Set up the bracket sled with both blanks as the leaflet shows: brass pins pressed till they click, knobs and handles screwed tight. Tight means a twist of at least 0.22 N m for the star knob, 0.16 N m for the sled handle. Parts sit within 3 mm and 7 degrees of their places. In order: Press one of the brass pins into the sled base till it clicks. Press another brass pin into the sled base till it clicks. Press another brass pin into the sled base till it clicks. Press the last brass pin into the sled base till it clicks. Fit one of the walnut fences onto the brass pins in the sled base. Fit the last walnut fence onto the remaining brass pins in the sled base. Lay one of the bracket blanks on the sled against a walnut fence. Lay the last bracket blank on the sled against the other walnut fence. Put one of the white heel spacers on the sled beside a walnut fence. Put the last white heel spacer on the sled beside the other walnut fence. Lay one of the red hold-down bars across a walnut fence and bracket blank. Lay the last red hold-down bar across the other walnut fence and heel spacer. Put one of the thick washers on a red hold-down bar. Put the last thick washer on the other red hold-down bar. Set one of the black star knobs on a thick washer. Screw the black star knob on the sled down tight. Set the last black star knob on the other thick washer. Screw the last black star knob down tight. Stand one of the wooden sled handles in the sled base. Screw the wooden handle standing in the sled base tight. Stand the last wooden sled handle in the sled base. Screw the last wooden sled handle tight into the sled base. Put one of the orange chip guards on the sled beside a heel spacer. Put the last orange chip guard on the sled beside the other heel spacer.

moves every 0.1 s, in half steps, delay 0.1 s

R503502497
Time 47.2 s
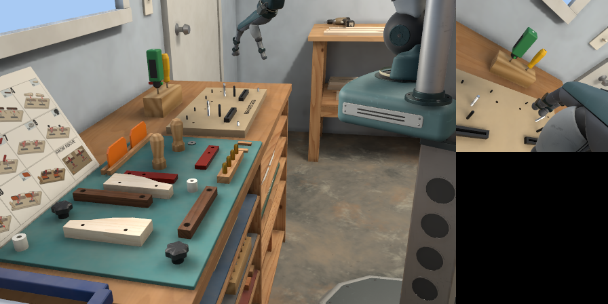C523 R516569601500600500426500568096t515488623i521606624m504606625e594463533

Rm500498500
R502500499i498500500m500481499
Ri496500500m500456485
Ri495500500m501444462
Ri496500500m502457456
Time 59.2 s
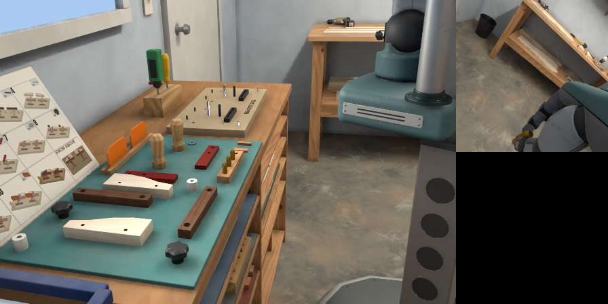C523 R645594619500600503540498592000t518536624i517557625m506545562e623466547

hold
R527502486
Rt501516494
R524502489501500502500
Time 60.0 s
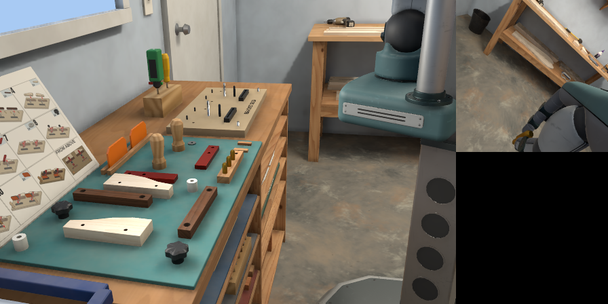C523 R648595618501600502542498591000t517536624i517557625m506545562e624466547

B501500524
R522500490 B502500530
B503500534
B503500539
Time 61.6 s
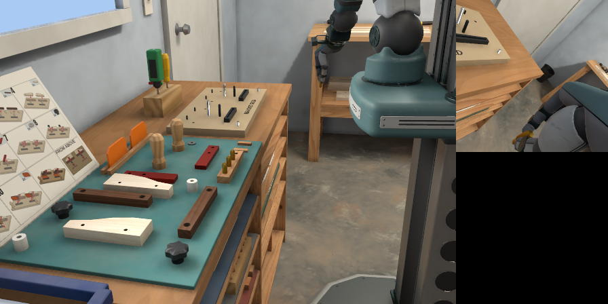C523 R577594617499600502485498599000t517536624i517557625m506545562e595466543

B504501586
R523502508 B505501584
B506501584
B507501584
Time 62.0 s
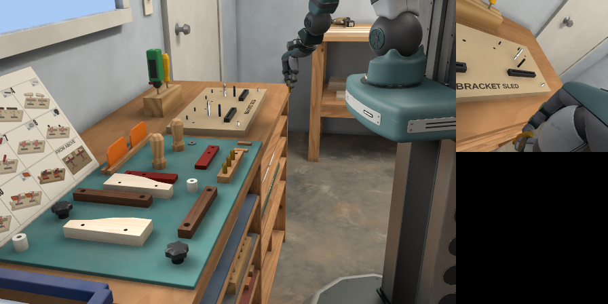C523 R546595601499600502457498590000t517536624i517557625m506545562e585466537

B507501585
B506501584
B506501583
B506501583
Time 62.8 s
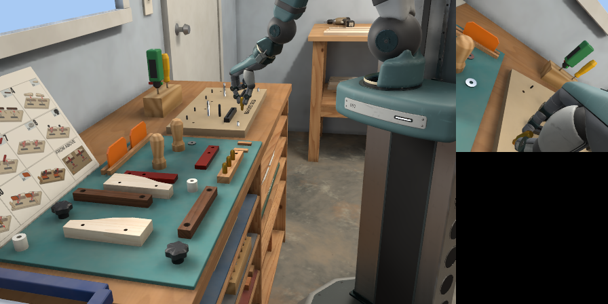C523 R507594556497600501418497557000t517536624i517557625m506545562e573465515

B505501574
B504501571
B504501567
B504501564
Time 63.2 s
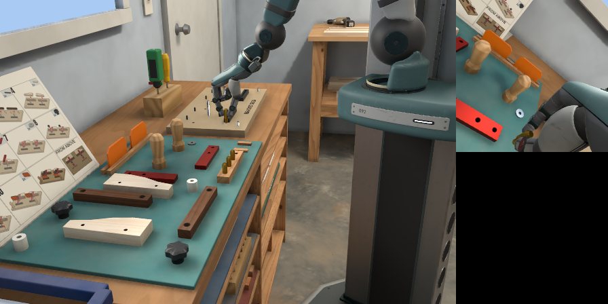C523 R496595530498600500407498537000t517536624i517557625m506545562e570465506

B504501561
B504501557
B503501552
R501500489 B503501548
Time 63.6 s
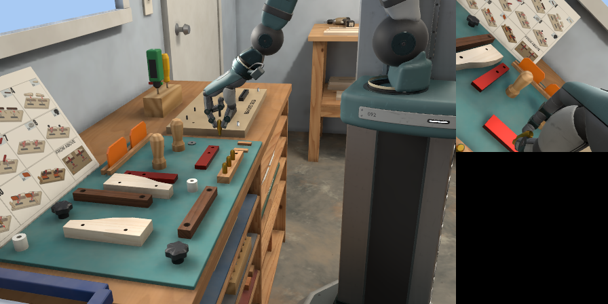C523 R493595508498600499402498519000t517536624i517557625m506545562e570465497

B503501545
B502501539
B502501534
B501501529
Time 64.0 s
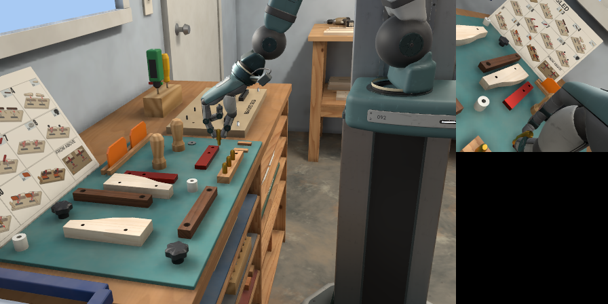C523 R493595492498600499400498505000t517536624i517557625m506545562e571465491

B501501523
B501501519
R503500489 B501501514
B500501508
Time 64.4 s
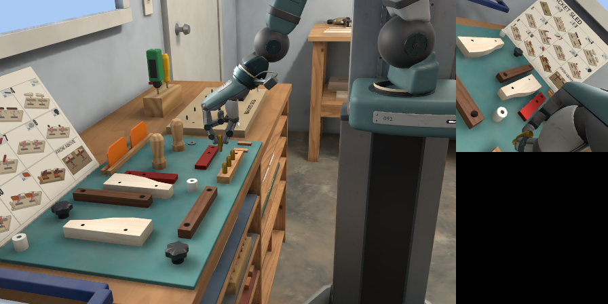C523 R494595483498600499400498498000t517536624i517557625m506545562e572465487

hold
hold
Rt500515495
hold
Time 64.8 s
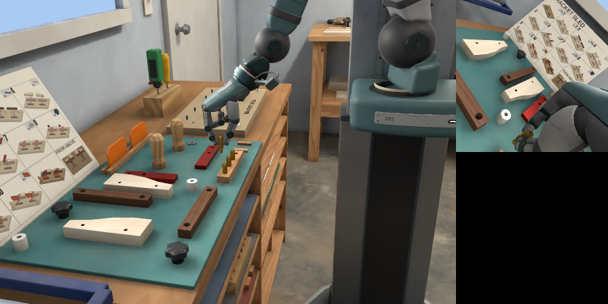C523 R494595481498600499400498496000t517536624i517557625m506545562e572465487

hold
B499500500
B495500500
B487500501
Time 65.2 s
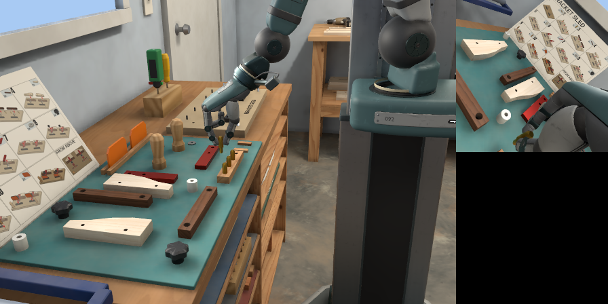C523 R494595481498600499400498496000t516536624i517557625m506545562e572465487

B479500504
B471500508
B463499510
B456499511
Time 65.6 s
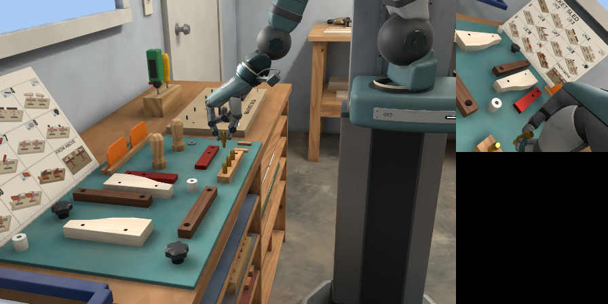C523 R496595491498600499400498498000t516536624i517557625m506545562e575465496

B450499509
B445498509
Rt503516495 B440498509
B436498506
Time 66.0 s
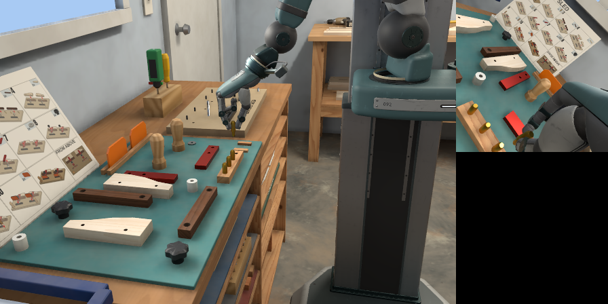C523 R502595510498600499400498496000t516536624i517557625m506545562e581465516

B433498504
B431498504
B430498502
B430499501
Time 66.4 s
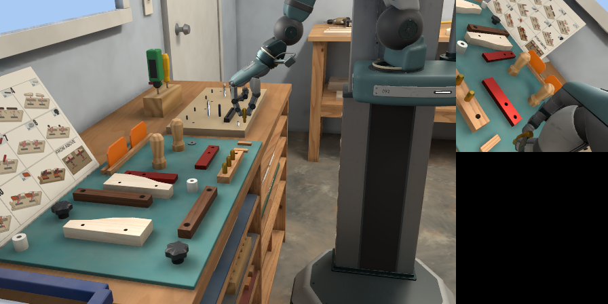C523 R510595536498600499400498494000t516536624i517557625m506545562e588465544

B430499501
B432499502
B436499501
B439499501
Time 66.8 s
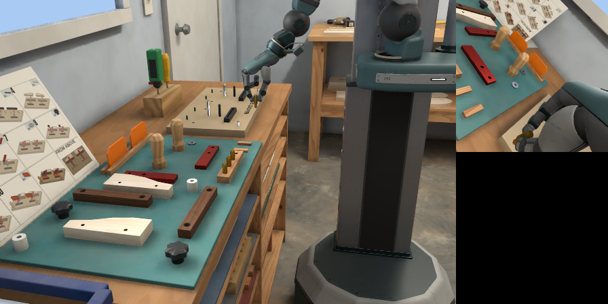C523 R518594562497600498400497494000t516536624i517557625m506545562e594466573

B444499501
R489510474 B450499501
B456499500
B462499500
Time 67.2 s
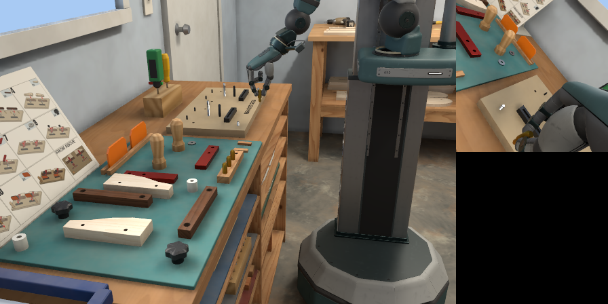C523 R523596585498600500400498493000t516536624i517557625m506545562e597467596

B469499499
B477499499
B485499498
R501498504500500500500
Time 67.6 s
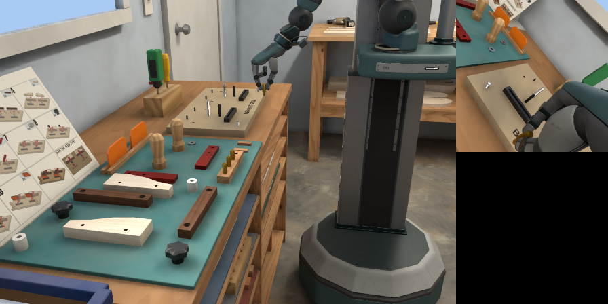C523 R527595599498600499400498492000t516536624i517557625m506545562e601466610

R499500498
hold
hold
hold
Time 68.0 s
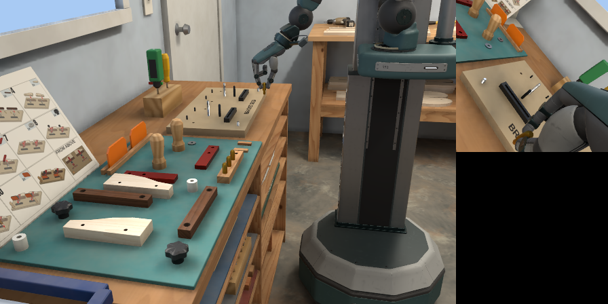C523 R528595602498600499400498493000t516536624i517557625m506545562e601466612

hold
hold
hold
R476496525500506500500 B500500500
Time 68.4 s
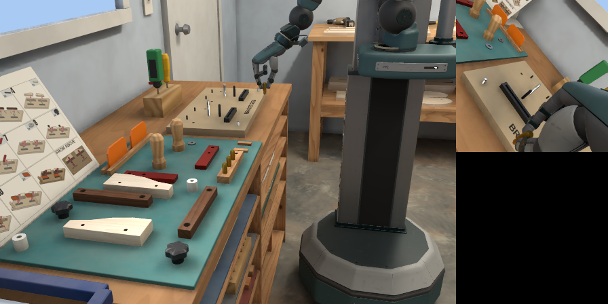C523 R528595602498600499400498493000t516536624i517557625m506545562e601466612

R450494551502512499500
R436494570502516499500
R433492581502518501500
R437494588502518501500
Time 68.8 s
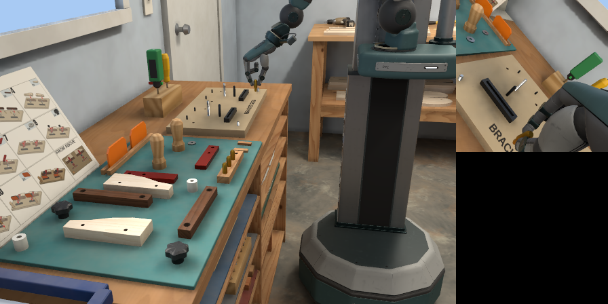C523 R519594611498600500400498501000t516536624i517557625m506545562e597468615

R441496593502518501500
R444498597502518501500
R449498601502518501500
R454498604502518501500
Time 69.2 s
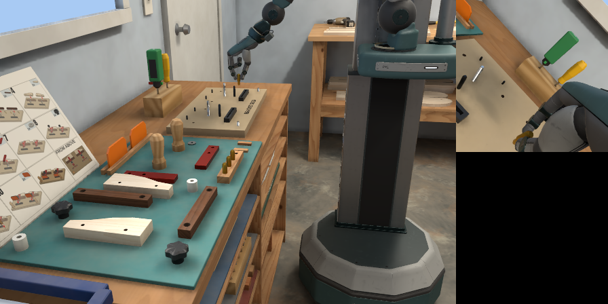C523 R507593627498600501401498512000t516536624i517557625m506545562e591472621

R459500605502516501500
R465502605502516501500
R470506606502516501500
R474512607502516501500
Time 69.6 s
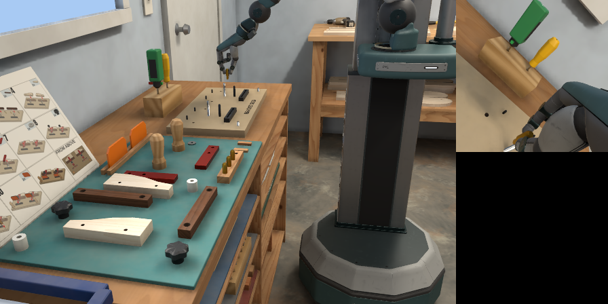C523 R498593649498600502403497525000t516536624i517557625m506545562e585477629

R479522603502514499500
R487542579502512499500
R495556549
R499556525502504501500
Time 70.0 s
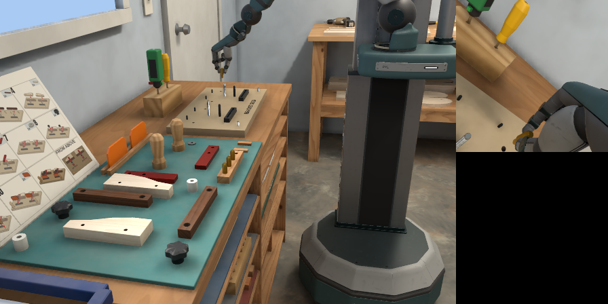C523 R492599672499600503407498537000t516536624i517557625m506545562e579485638

R500546508
R501526502
R502508499
hold
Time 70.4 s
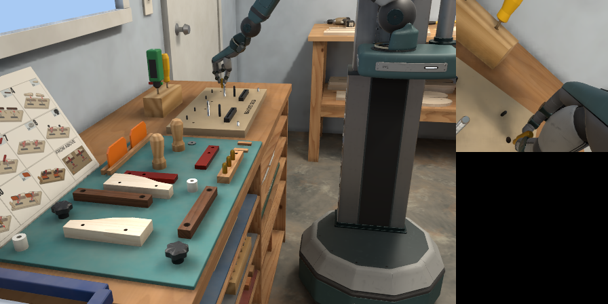C523 R492608676498600504408497538000t516536624i517557625m506545562e574491642

hold
R500500500
hold
R498500499500500500500
R495500497
R495500495
